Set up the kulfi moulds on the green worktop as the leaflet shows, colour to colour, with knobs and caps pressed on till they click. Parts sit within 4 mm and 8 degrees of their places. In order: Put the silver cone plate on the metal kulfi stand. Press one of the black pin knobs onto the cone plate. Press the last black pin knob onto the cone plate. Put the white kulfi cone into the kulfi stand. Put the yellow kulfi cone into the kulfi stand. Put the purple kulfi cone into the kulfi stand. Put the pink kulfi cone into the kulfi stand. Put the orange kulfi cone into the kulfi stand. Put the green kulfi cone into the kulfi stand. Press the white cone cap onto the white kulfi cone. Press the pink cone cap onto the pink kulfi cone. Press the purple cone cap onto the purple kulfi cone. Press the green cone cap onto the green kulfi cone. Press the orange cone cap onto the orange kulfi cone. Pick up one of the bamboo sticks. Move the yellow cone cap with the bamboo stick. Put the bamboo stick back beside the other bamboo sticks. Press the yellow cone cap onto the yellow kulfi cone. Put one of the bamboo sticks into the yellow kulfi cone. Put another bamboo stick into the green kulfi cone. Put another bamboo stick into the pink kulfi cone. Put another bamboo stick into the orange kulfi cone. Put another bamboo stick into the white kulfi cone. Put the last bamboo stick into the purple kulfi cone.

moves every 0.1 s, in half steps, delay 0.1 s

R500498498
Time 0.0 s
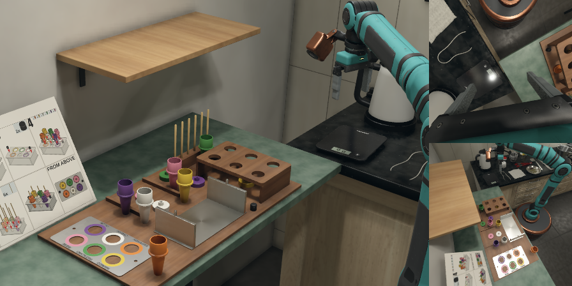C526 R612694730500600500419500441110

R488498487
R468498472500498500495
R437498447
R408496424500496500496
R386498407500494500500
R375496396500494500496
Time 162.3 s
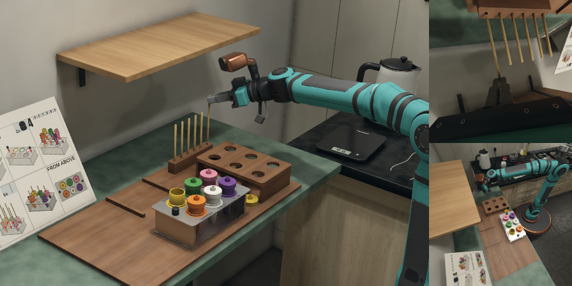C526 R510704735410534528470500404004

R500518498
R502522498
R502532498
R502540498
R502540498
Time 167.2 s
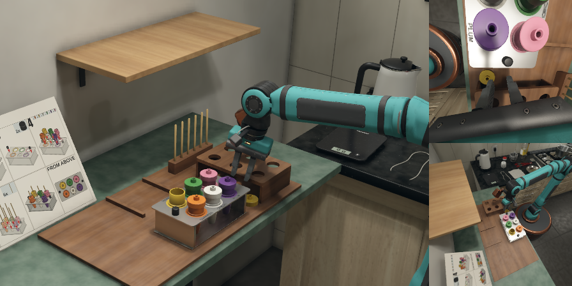C526 R534732664487599505411486543027

R523514491
hold
hold
hold
hold
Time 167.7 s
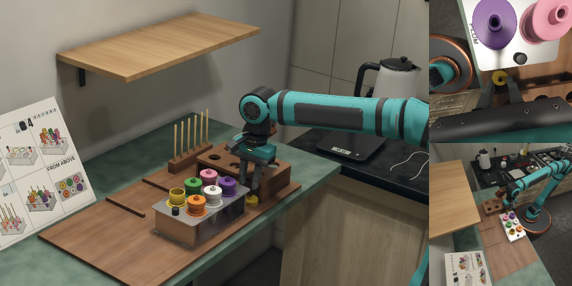C526 R538735662494600501415495553027

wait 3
R502498500
hold
hold
R509508509499510494500
R516518516497518488500
R514518516497518488500
R509512509497512492500
hold
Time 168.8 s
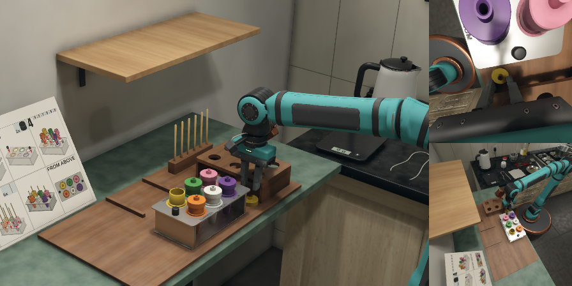C526 R540737664499600500419499558027

hold
hold
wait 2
R504516498
R504534498
R504546498
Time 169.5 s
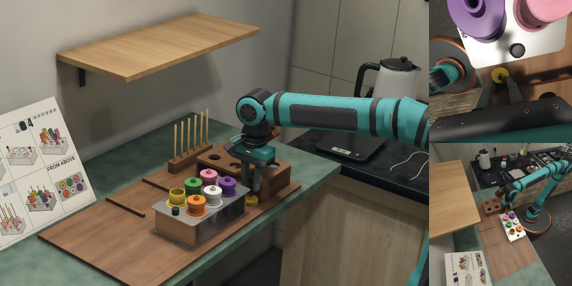C526 R540739665500600500420500560027

R502542498
hold
R502512500
hold
hold
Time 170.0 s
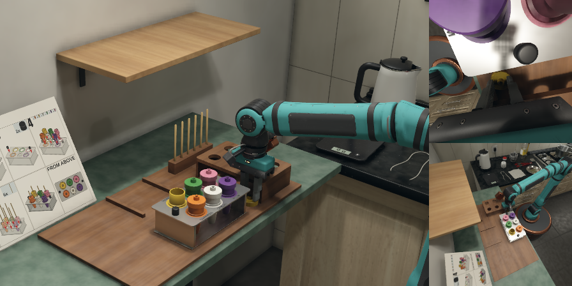C526 R540745665500600500420500560027

hold
R502498498500502500479
hold
hold
hold
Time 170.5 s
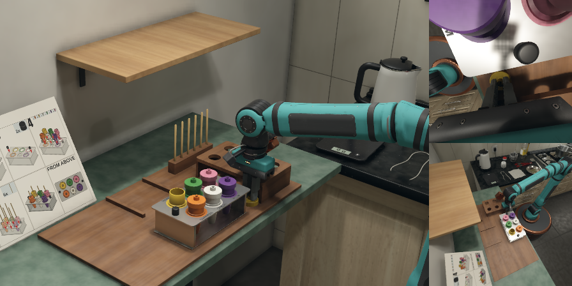C526 R540745665500600500421500561013

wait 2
R489496493
R480492486
R478480487
R490466487
R510448479
R531436460
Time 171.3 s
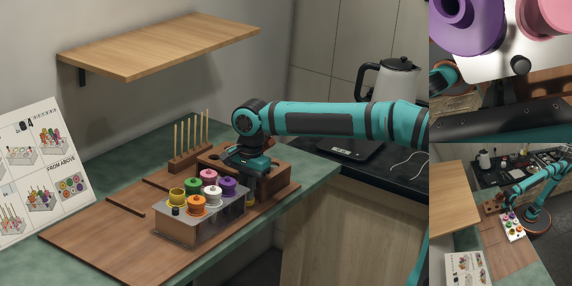C526 R537743663500600500421500561013

R560446428
R583462399
R590472378
R577466372
R528436394498498500500
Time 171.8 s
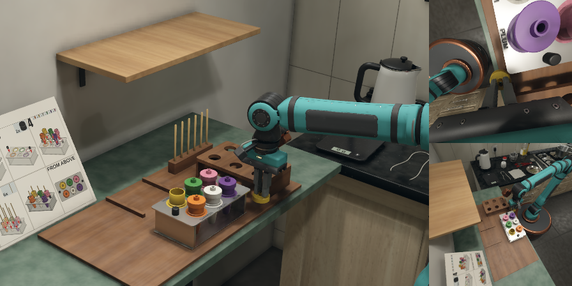C526 R550734647500600501421499561013

R471408425
R420386457
R392378477
R378382487
R370390491
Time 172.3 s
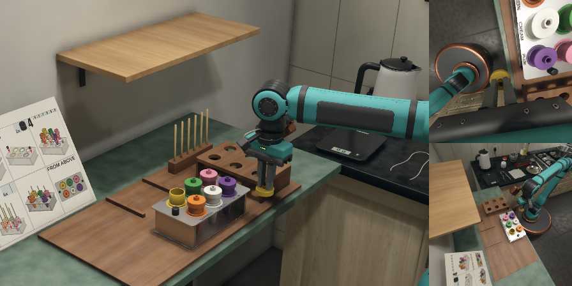C526 R542715634500600500420500560013

R358410491
R346432492
R336462492
R334492492
R352532492
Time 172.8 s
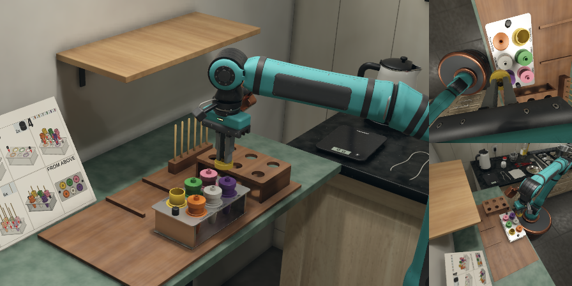C526 R513701632500600500420500560013

R378566492
R421580495
R455576497
R482552500
hold
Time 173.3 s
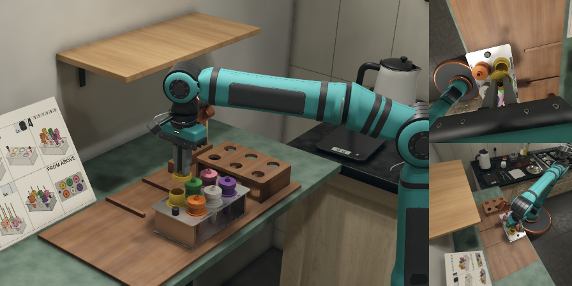C526 R494713631500600500420500560013

hold
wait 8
R504496500
hold
hold
hold
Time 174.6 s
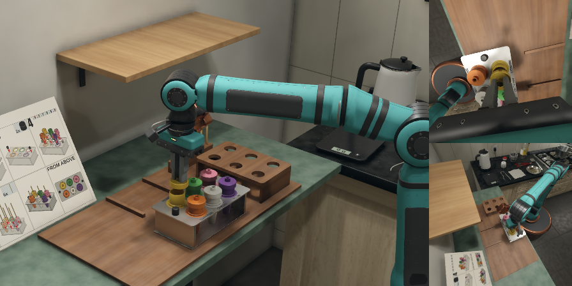C526 R493715631500600500420500560013

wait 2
R502502498
R499508494502500500500
R497514492
R497516492
R499516494
R502514496
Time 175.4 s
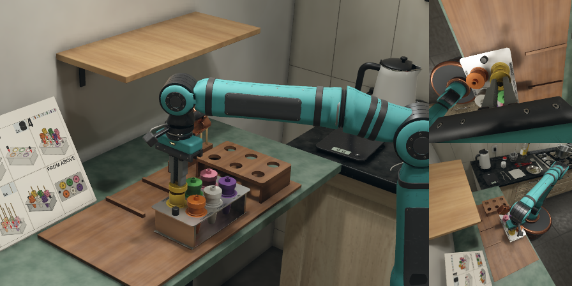C526 R492717630500600501420500560013

R502514498
R502514500
R502512500
R502514500
hold
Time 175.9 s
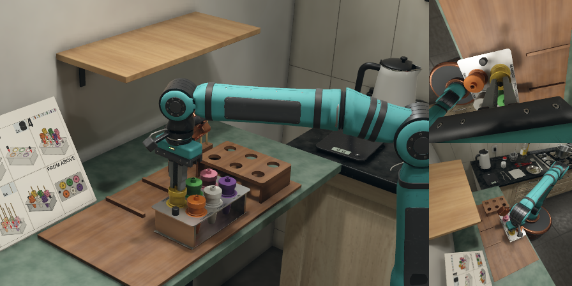C526 R492721630500600501420500560013

hold
hold
hold
hold
R504504500
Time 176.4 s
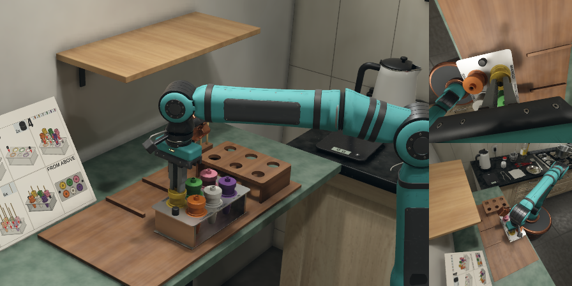C526 R492721630500600501420500560013

R504508500
R504512500
R502514500
hold
hold
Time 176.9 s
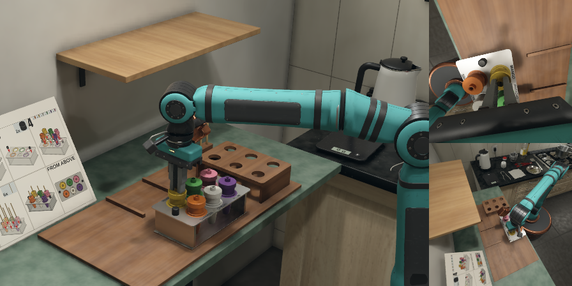C526 R492722630500600501420499560013

R504502500
R504492500
R504488500
hold
hold
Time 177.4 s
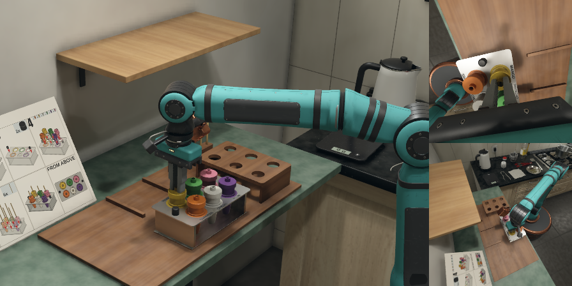C526 R492721630500600501420500560013

hold
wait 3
R502502500
R502506500500500500511
hold
R502504500
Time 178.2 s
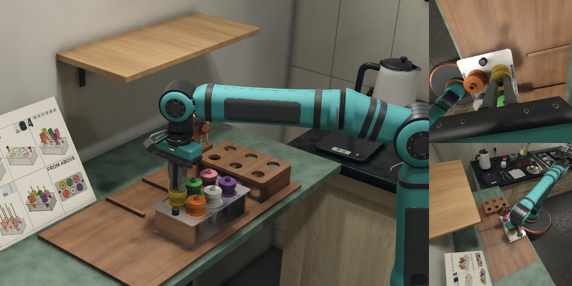C526 R492721630500600501420500560024

hold
hold
hold
R504482500
R504470500502500502500
R504462502504494503500
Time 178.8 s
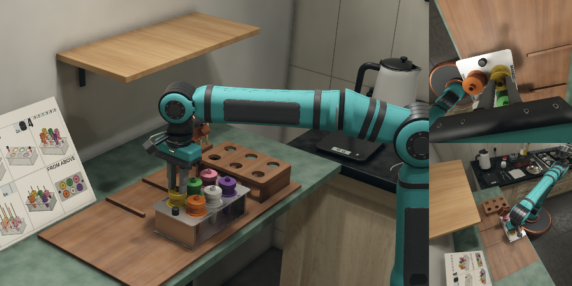C526 R492722630500600501420500560024

R502464504509486507500
R504468516516472512500
R503468528522460517500
R502468550531448522500
R502468566535444524500
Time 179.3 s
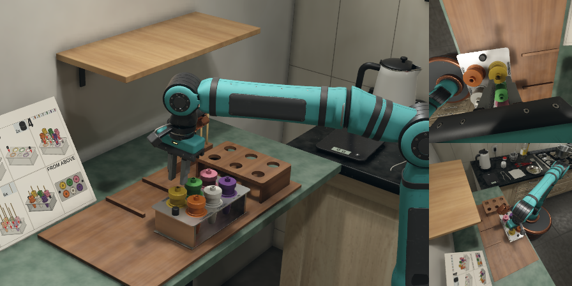C526 R492715632494600507414492550024

R500474568533452520500
R502480564528460515500
R502486568528464513500
R501488578534462512500
R502488600542454513500
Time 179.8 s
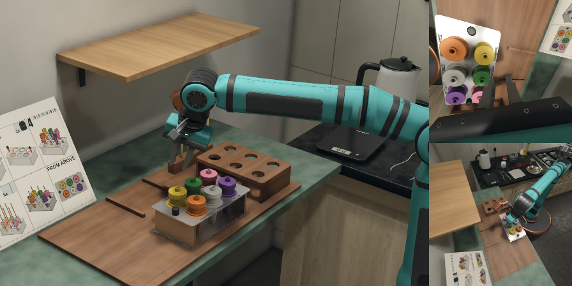C526 R492711646476594523405472514024

R504490614550448512500
R505494608548452510500
R507498592541460509500
R507500576535468508500
R507502572535470506500
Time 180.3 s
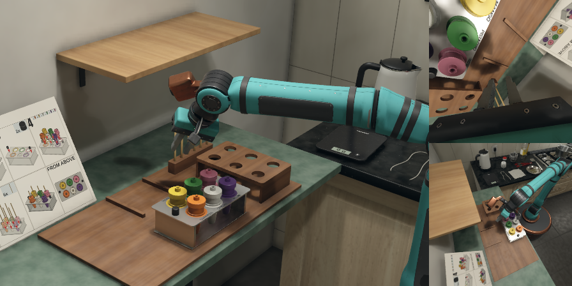C526 R492710665460583539409467476024

R507506590545464505500
R507512612559458503500
R510516630571454502500
R510518632574454499500
R510516614566462498500
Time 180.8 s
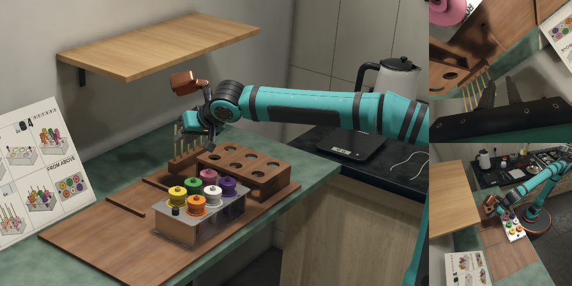C526 R492712683447568551419477447024

R509514590554472498500
R507508556534484500500
hold
hold
hold
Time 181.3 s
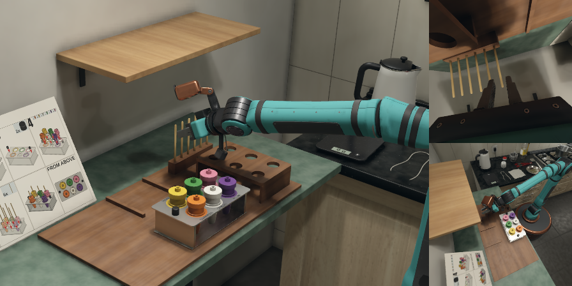C526 R493715700437549560431499428024

hold
hold
hold
R486510514502500500500
R471522530
R462532539
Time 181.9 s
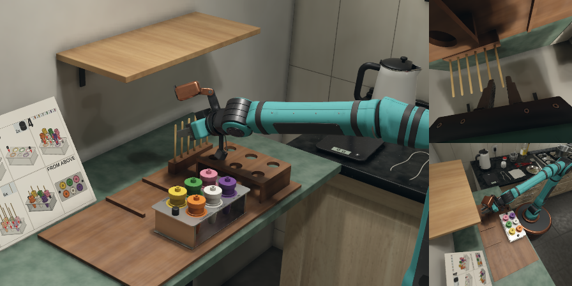C526 R492716700437549560431500428024

R466530536
R479516523
hold
hold
hold
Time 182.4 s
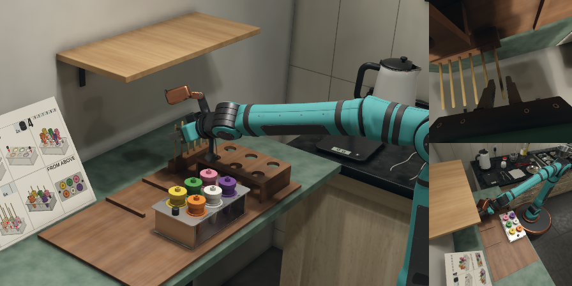C526 R486720706437549561431500428024

hold
R502498498500500500476
hold
hold
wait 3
R502478500
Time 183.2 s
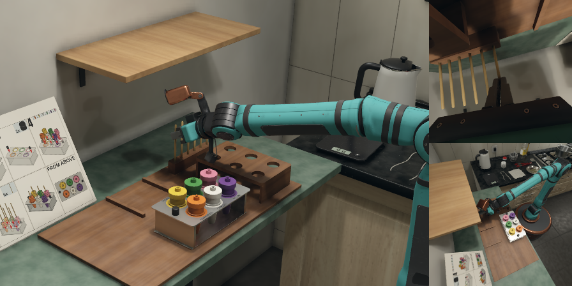C526 R486720706437549561431500428004

R502458500
R502440500
R504436500
R504438498
R509448495
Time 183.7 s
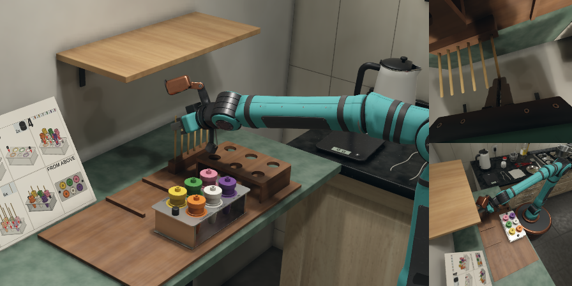C526 R486711706437549560431500428004

R524478479
R542512461500502500500
R546530434500504500500
R538520413
R507474408500504500500
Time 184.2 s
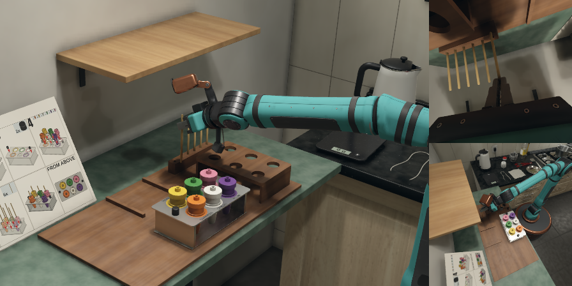C526 R492712698438549562430500429004

R478426416
R456390423
R450376423500502500500
R456384405
R468400387500502502500
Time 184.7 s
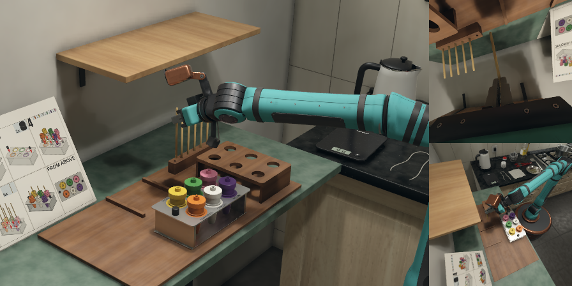C526 R487696683439549563428501430004

R486426365500502502500
R500450353
R514474345
R524492344500502500500
R530508349
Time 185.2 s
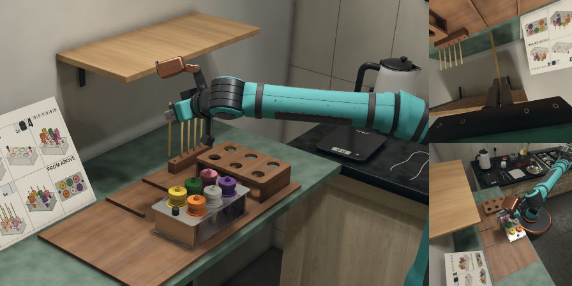C526 R485684653440548564427500431004

R536518361
R533524385
R530524414
R520516447
hold
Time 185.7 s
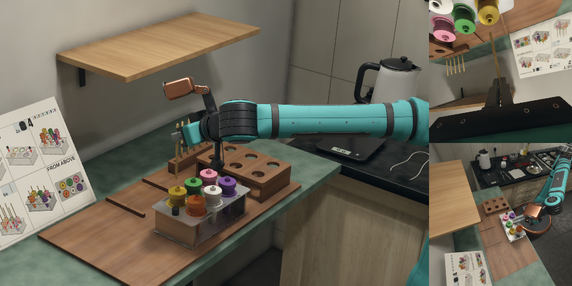C526 R491688632440548564427500432004

hold
R504500498
hold
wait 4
R504502498500500502500
R504508498502500504500
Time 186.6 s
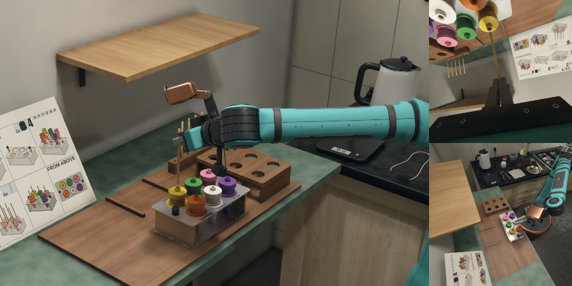C526 R491689630440548564427500432004

R504514498
R504516500
R504520500
R504526500
R504542500
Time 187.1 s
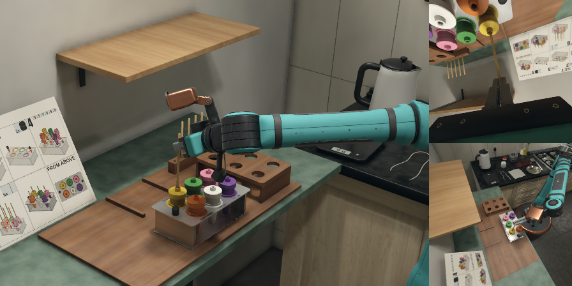C526 R492693630440547564427500432004

R504560500
R504576500
R502584500
R502584500
R502576498
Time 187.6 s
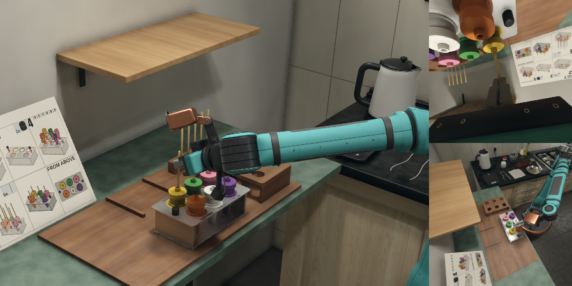C526 R492705630440547565427500432004

R504560498
R504542498
R504524500
hold
hold
